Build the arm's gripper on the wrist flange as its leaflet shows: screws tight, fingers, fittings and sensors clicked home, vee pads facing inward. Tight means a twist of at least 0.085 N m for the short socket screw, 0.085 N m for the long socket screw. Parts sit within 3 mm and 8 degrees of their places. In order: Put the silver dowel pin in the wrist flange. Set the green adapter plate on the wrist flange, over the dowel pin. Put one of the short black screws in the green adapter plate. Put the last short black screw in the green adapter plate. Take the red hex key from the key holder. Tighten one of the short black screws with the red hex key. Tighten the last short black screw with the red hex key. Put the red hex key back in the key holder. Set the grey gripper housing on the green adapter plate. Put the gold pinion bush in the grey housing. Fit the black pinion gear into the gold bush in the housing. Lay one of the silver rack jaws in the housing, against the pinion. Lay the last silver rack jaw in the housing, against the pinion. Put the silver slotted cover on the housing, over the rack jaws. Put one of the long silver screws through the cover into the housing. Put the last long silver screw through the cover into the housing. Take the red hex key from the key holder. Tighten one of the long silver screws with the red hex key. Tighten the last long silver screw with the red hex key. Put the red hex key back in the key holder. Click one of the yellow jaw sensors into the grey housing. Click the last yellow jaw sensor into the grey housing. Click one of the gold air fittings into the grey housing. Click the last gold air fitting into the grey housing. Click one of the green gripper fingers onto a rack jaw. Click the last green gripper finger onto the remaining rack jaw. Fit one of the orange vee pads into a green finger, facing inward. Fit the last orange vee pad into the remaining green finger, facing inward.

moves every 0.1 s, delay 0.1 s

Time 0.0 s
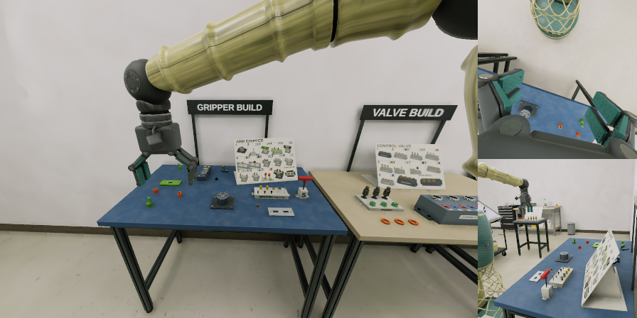C523 R453554340500600501400500497112e564473300

hold
B500500503
B500500509
B500500518
B500500528
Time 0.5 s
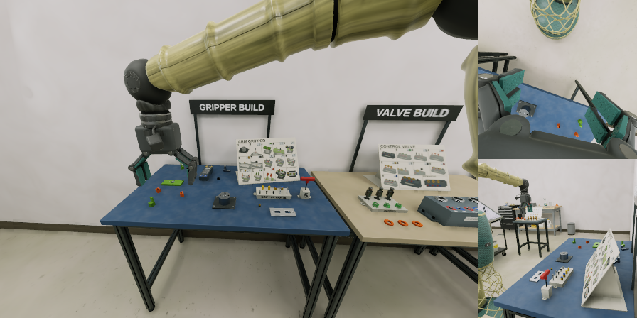C523 R453554340500600501400500497112e564473300

R498500500 B500500537
B500500545
R499500499 B500500553
B500500559
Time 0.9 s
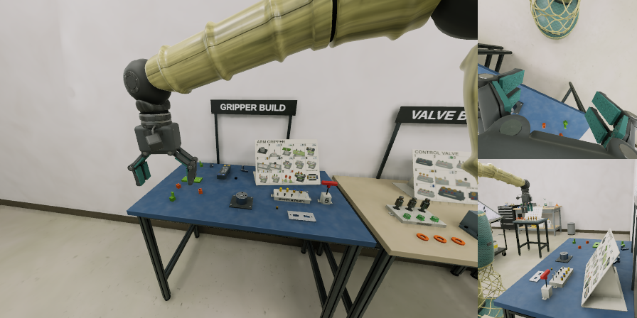C523 R453554340500600501400500497112e565473299

B500500565
R499500500 B500500570
B500500574
B500500578
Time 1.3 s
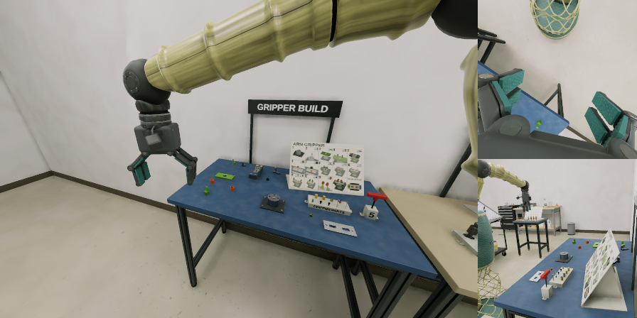C523 R453554340500600501400500497112e564473300

B500500579
B500500580
B500500579
B500500578
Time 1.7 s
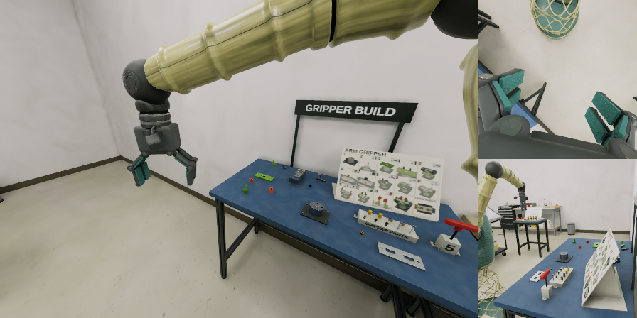C523 R453554340500600501400500497112e566473298

B500500576
B500500573
B500500568
B500500561
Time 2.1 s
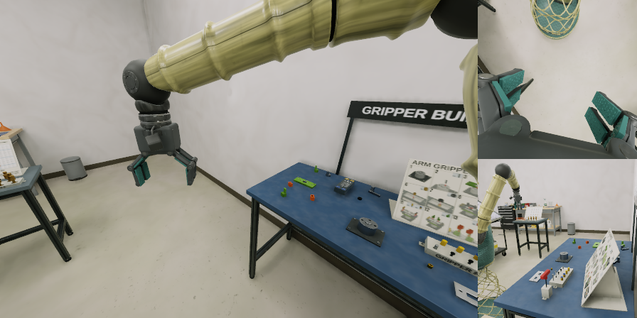C523 R453554340500600501400500497112e564473300

B500500555
B500500548
B500500541
B500500531
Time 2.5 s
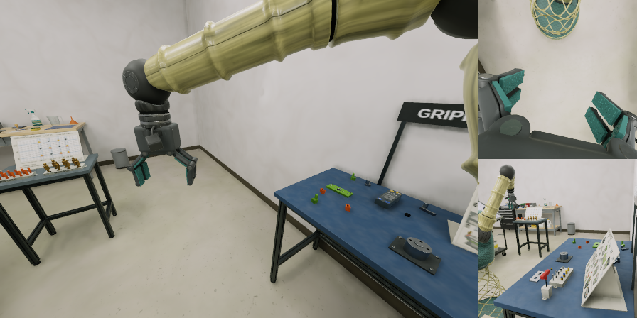C523 R453554340500600501400500497112e564473300

R501500500 B500500522
B500500513
R502500500 B501500505
B505500500
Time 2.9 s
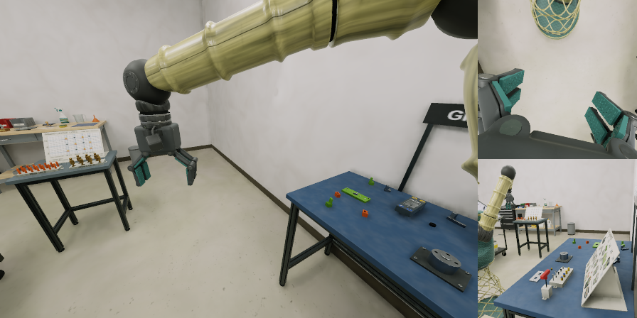C523 R453554340500600501400500497112e564473300

B511500499
B519500500
B526500500
B533500499
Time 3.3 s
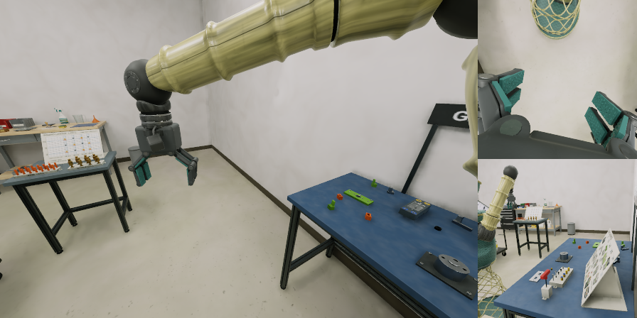C523 R453554340500600501400500497112e564473299

R500500501 B539500499
B545500500
B550500500
B555500500
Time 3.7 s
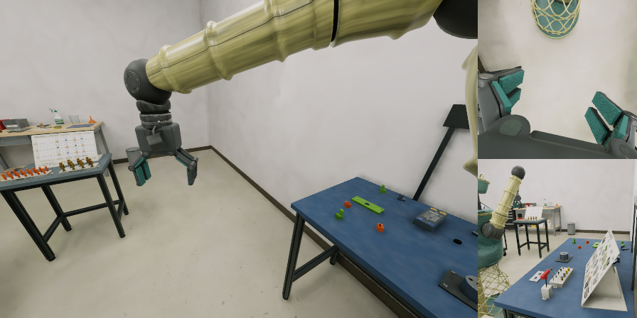C523 R453554340500600501400500497112e564473300

B560500500
B564500500
B566500500
B569500500
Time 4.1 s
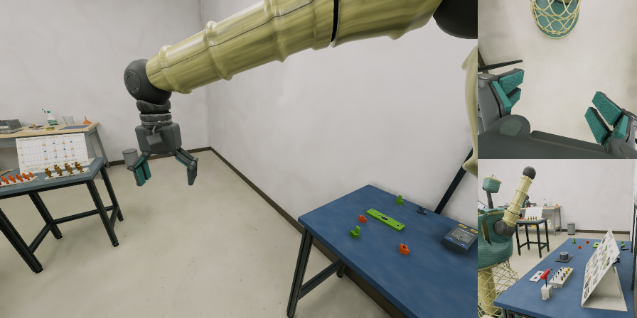C523 R453554340500600501400500497112e564473296

B571500500
B571500500
B571500500
B571500500
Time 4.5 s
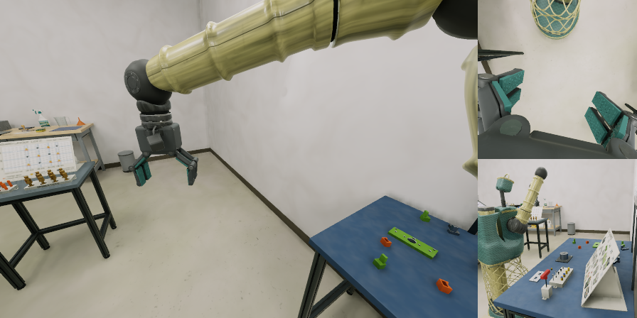C523 R453554340500600501400500497112e564473300

B568500500
B566500500
B563500500
B559500500
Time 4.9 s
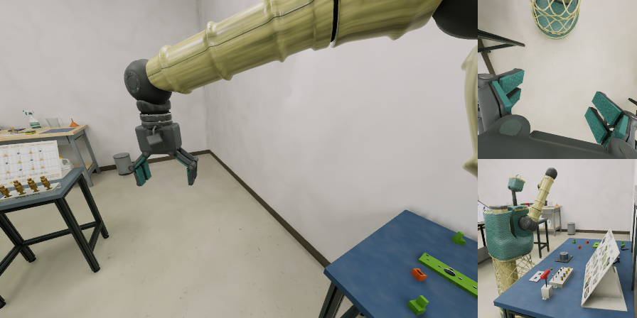C523 R453554340500600501400500497112e564473296

B555500500
B550500500
B543500500
B537500500
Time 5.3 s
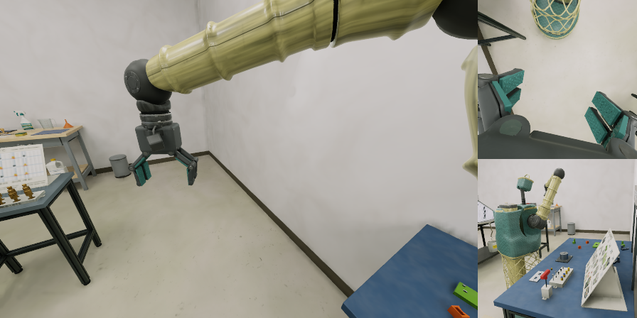C523 R453554340500600500400500497112e564473299

B531500500
B524500500
B517500500
B510500500
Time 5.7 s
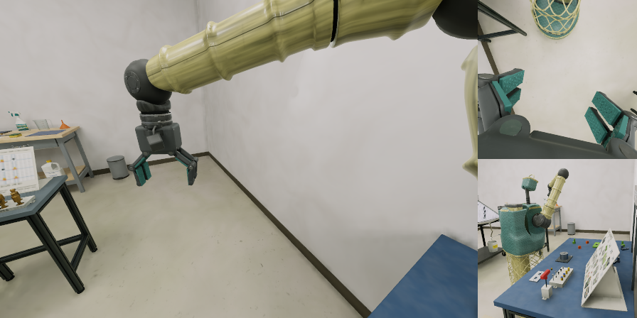C523 R453554340500600500400500497112e564473299

B503500499
B500500494
B499500486
B499500478
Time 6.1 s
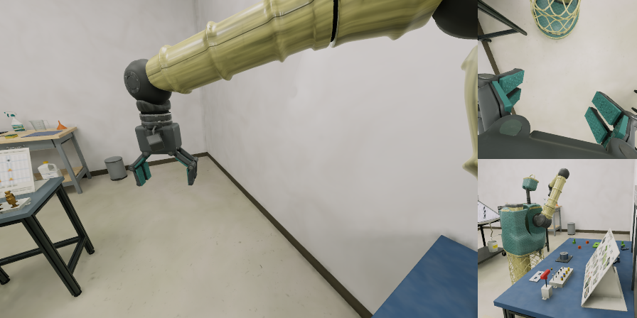C523 R453554340500600501400500497112e564473300

B500500471
B500500464
B500500457
R501500500 B500500449
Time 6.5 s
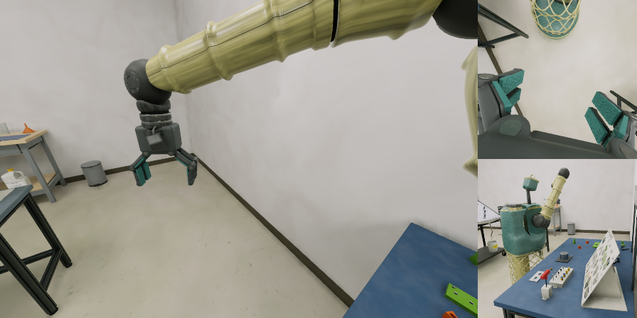C523 R453554340500600501400500497112e564473300

B499500443
B500500439
R500499499 B500500434
B500500429
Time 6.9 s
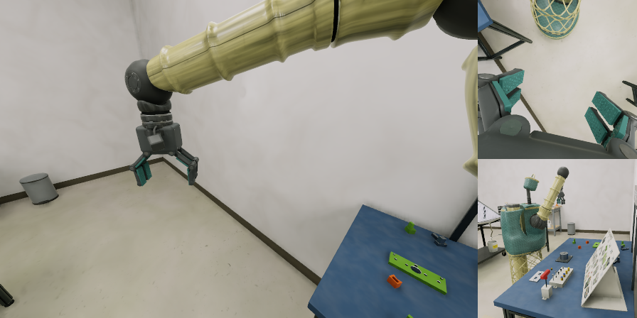C523 R454554341500600501400500497112e562473302

B500500425
B500500423
B500500420
B500500419
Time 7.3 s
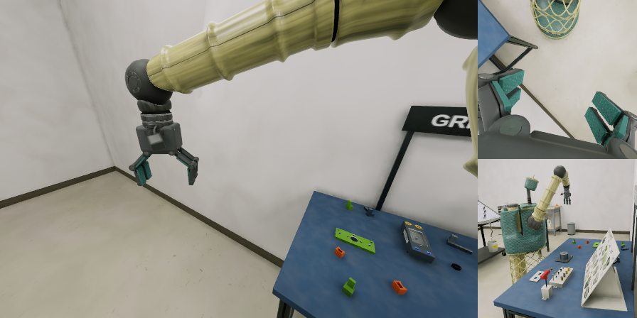C523 R454554341500600501400500497112e562473302

B500500419
B500500418
B500500420
R500500500 B500500421
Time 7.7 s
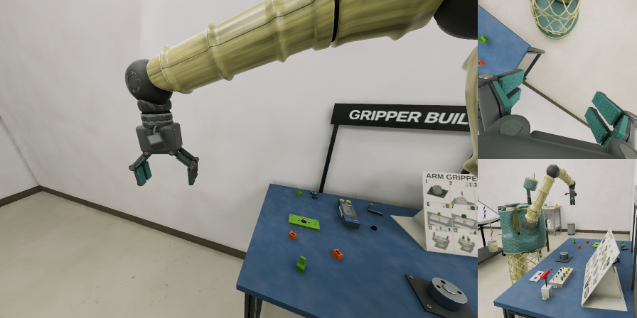C523 R454554341500600501400500497112e562473302

B500500423
B500500428
B500500431
R499500499 B500500436
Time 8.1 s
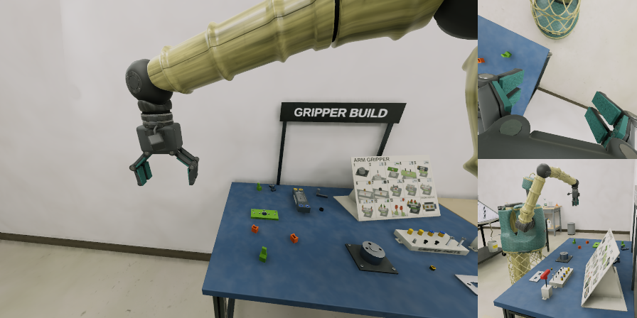C523 R454554341500600501400500497112e562473301

B500500441
B500500447
B500500452
B500500461
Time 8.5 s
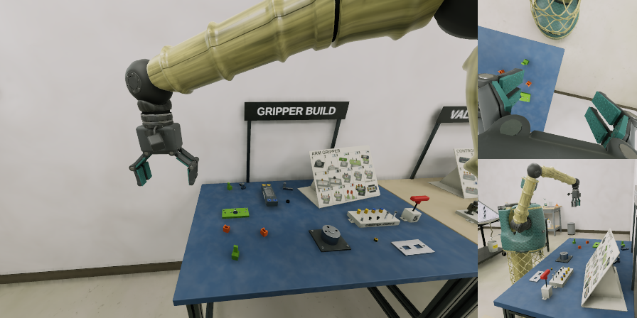C523 R454554340500600501400500497112e563473301

R499500500 B500500468
B500500475
B500500482
R498500499 B500500490
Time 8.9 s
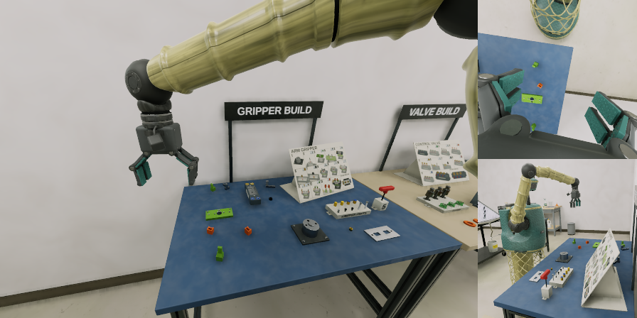C523 R454554341500600501400500497112e564473300

hold
hold
hold
hold
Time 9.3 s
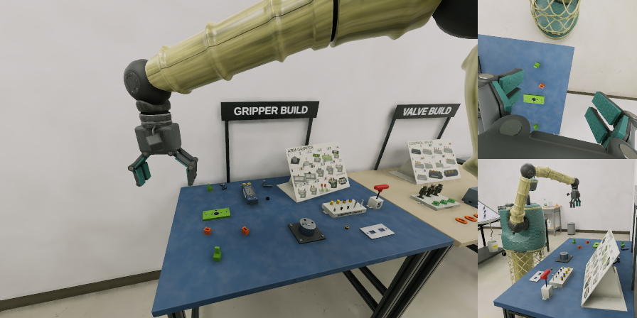C523 R453554340500600501400500497112e564473300

R509494504500497500500
R521489508500493500460
R537496514500489500460e536510508
R549507519500485500460e547517513
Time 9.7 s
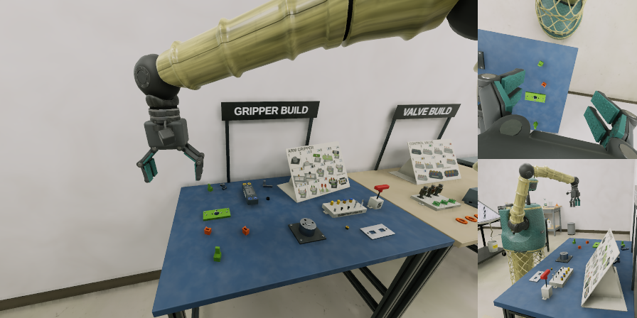C523 R462552344500600501401500486091e573475301

R554516522500483500460e550520513
R553519521500483500460e549522512
R552520520500483499469e548524511
R552522520500483499500e547526509
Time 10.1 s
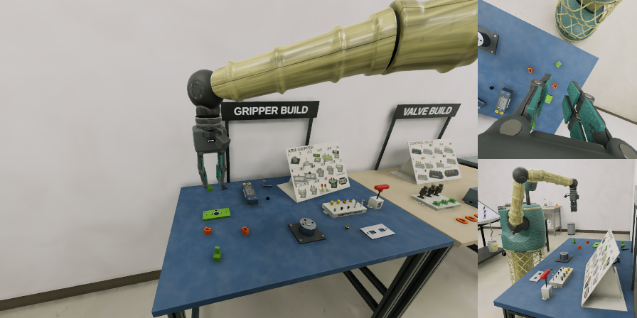C523 R486560353500600501408500461026e596485307

R553522521500483500500e546527506
R553521521500483499500e546529504
R552521520500484499500e543530502
R552522520500484499500e542530500
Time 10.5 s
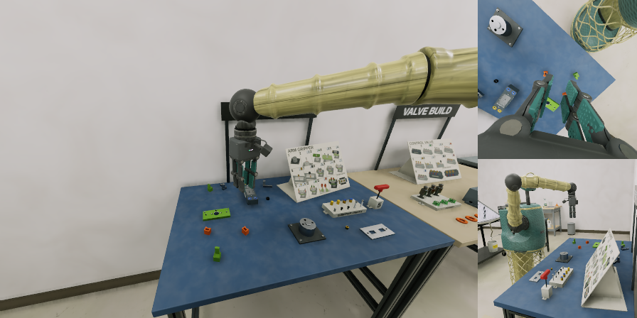C523 R506568361499600501419500441026e611495309

R552522520500483499500e540530498
R552521520500483500500e538530496
R552521520500483500500e536531495
R552521521500483499500e534531494
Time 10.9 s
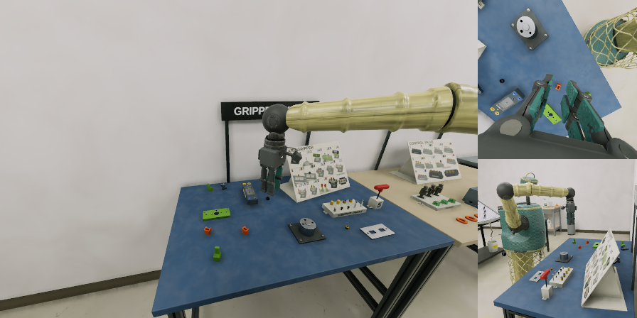C523 R532579371499600500439499421026e634513307

R552522521500483499500e532531492
R552521521501484499500e529529491
R551521520501484499500e527528490
R551521520500483500500e525527490
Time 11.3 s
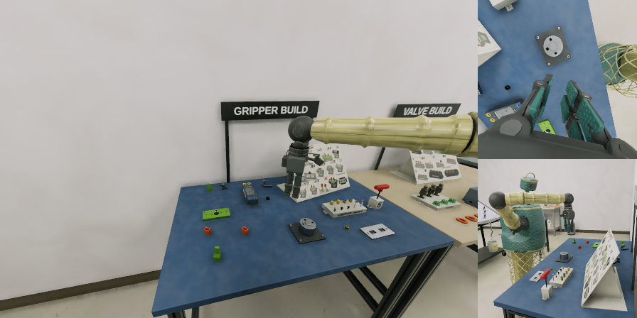C523 R555588381499600500461500408026e647526303

R552522521500483500500e523527490
R552521521501483499500e521525489
R552521521501483499500e518524490
R551521521501484500500e516522491
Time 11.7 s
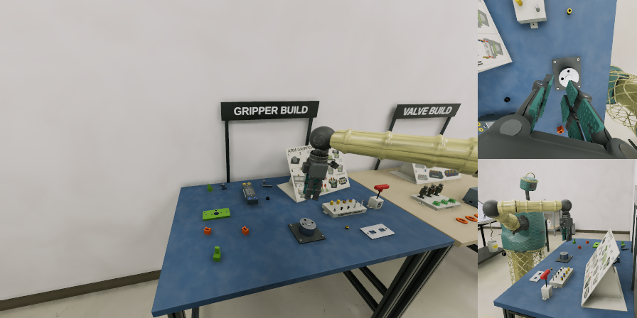C523 R576597389499600500484500401026e655535299

R551522521501484500500e514521492
R550523521501484499500e511520495
R547525519500485499500e509518496
R541525517501486499500e507515497
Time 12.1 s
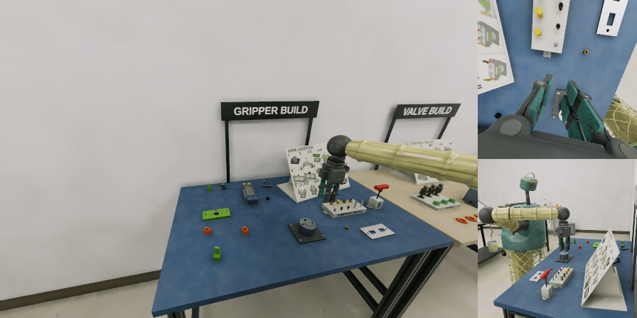C523 R601609399499600499511499401026e662547295

R528523512501490499500e505512498
R515518507501495499500
R505513503
R500507501
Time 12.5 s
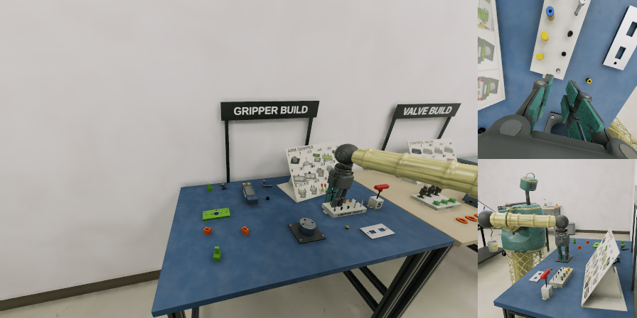C523 R610618402500600500521500402026e664551295

R499502500
R499500500500500500500
hold
hold
R499499500
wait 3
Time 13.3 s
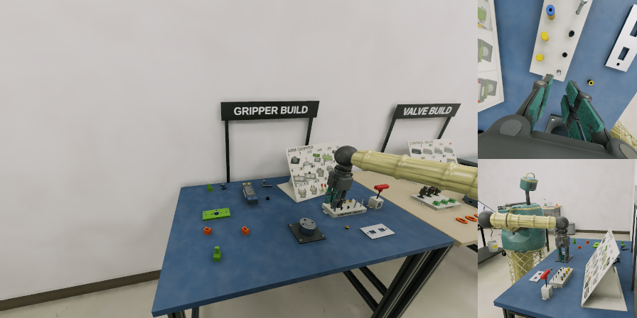C523 R610618402500600500521500402026e664551295

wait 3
R499499499
hold
R500499499
hold
hold
R501508502
R502517504
R502519503
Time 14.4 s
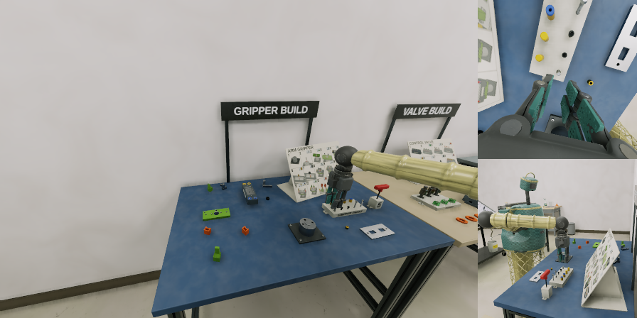C523 R610620403500600500521500402026e664551296

R500515502
R499509500
R499505500
hold
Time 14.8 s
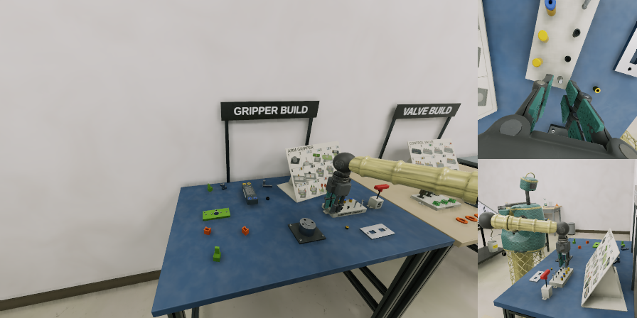C523 R611627404500600500521500402026e663553297

R499501500
R499500500500501500474
hold
hold
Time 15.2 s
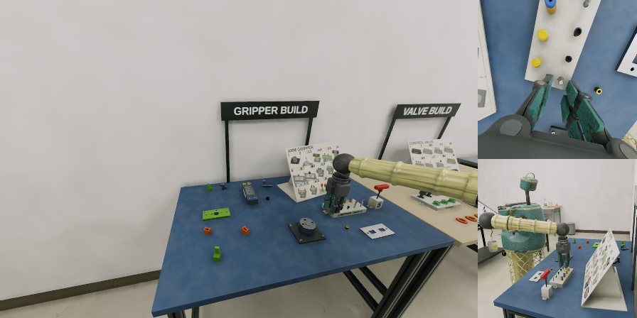C523 R610627404500600500520500402026e663553297

hold
hold
hold
R499488499e501500498
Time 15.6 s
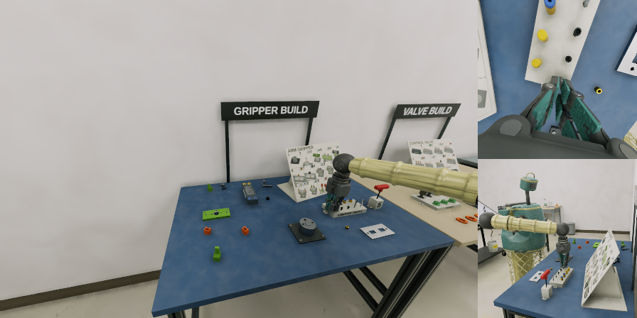C523 R611627404500600500520500402006e663553297

R495477497e501497497
R479473490
R463475483
R453480479500499499500
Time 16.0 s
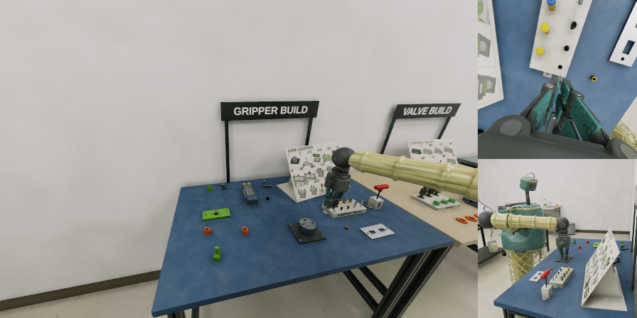C523 R602617400500600500520500402006e663550296

R449484477e493489505
R449488476e492491508
R450490476
R452493477
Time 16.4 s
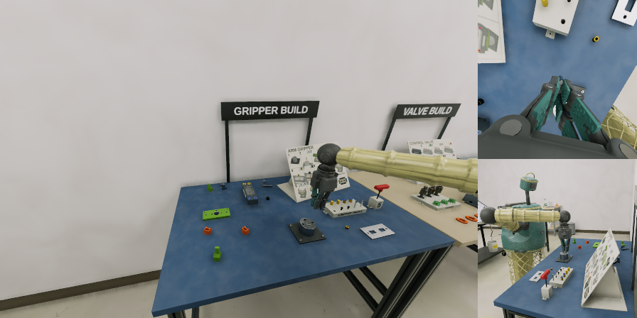C523 R580612389501600501521501402006e659544299

R457496480
R469503486499499501500e492497510
R480508492
R491509496
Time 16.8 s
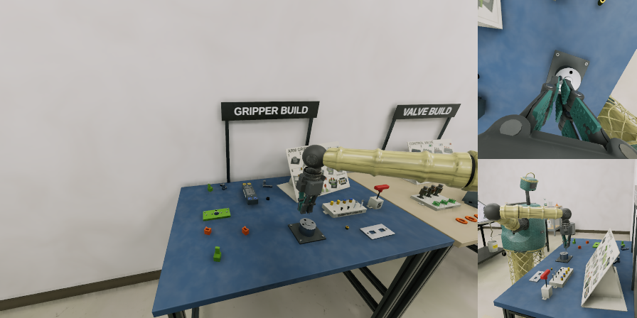C523 R567612383501600500522500402006e656541303

R497506498
hold
R499501500
hold
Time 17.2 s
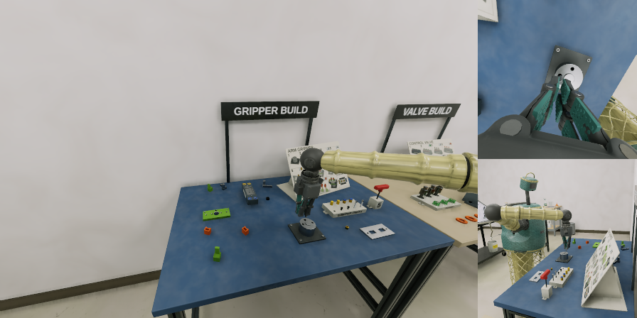C523 R566614382500600500521500402006e655541304

hold
hold
R500499500
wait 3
R499506499
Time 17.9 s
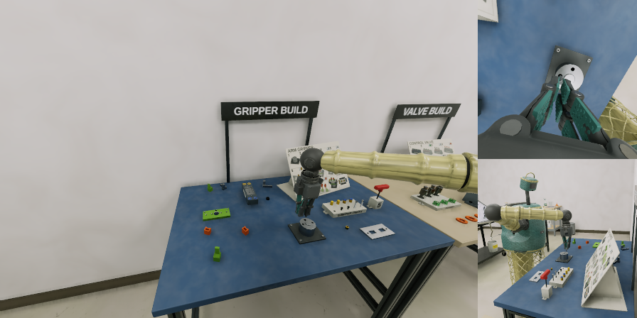C523 R566614383500600500522500402006e655541304

R498511499
R499510499
R499506499
R500504500
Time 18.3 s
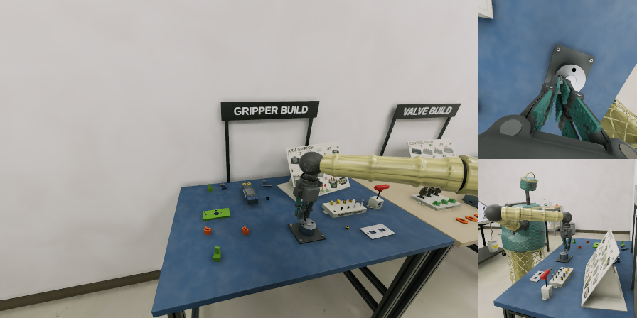C523 R565618382500600500522500402006e655542304

R500503500
R500502500
R499501500
hold
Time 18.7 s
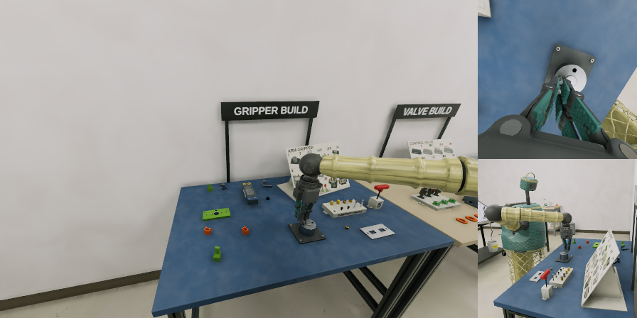C523 R565619382500600500522500402006e655543305

R500500500
hold
hold
R500503500
R500506500
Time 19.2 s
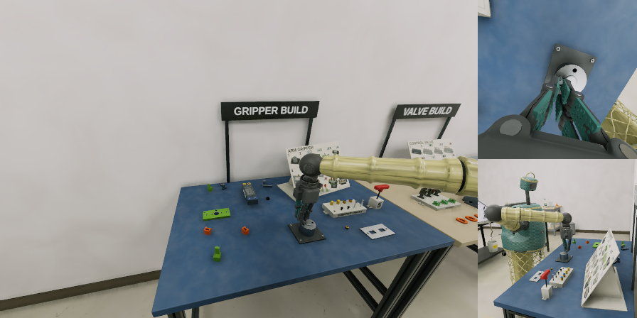C523 R566620382500600500522500402006e655543305

R500505500
hold
hold
R500500500501500499511
hold
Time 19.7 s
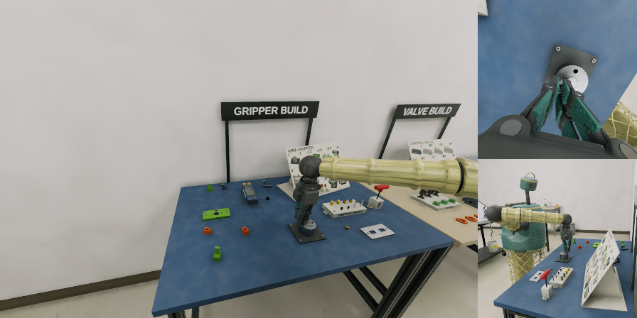C523 R566621382500600500522500402006e655543305

R500499500500500500500
hold
R498499500
R498500500
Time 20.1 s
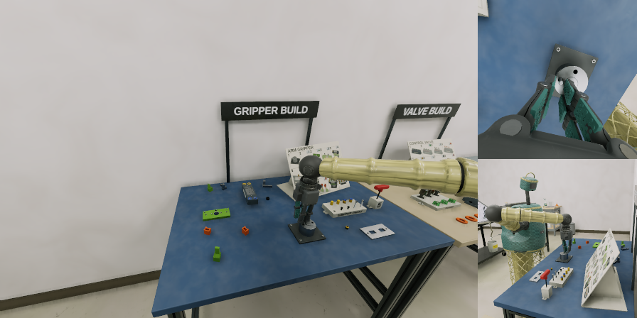C523 R566621382500600500522500402018e655543305

hold
hold
hold
R496487500
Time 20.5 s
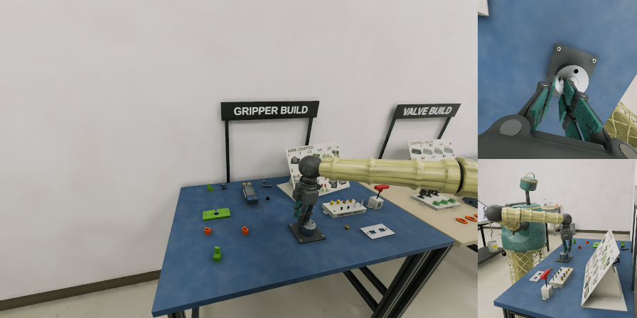C523 R565621382500600500522500402018e655543305

R488476502500500500540e493491504
R469477507500500500540e480486518
R452487511500500500540e467483531
R442495514500500499540e459483537
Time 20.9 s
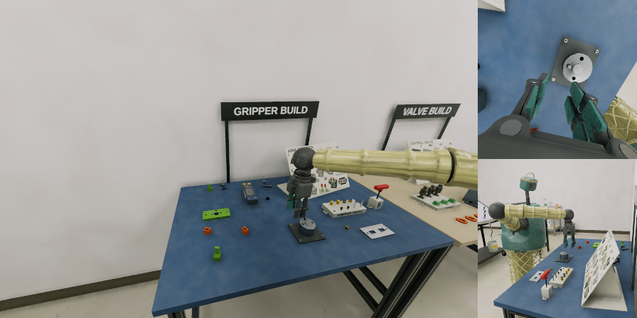C523 R553613385500600500522500402061e646537312

R441499514500501500522e455486538
R441502514e454489536
R441505514e453492535
R440506514e452495533
